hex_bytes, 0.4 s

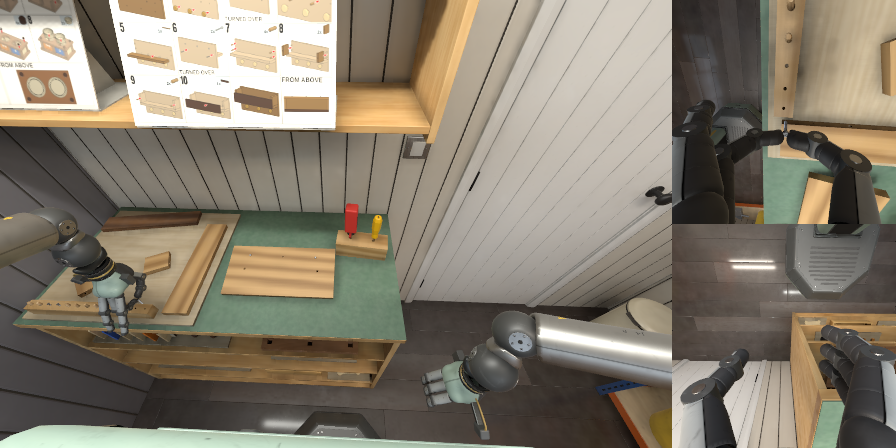R 286 739 112, 0 100 -1, -100 0 -5, 83, tips 0 -51 146, 23 50 147, 0 50 147, -23 50 147. L -581 676 324, 0 100 -3, 5 3 100, 2, tips 0 12 129, 23 -82 143, 0 -8 131, -23 -90 139. Base. Head 2 47. Camera 1641, 0 73 68, 100 0 0

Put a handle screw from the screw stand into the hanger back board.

80080080080080080057C80080080080080080080080080080080080053C9807F1800800800FFF800800800800800800800800800800800800800800800800800
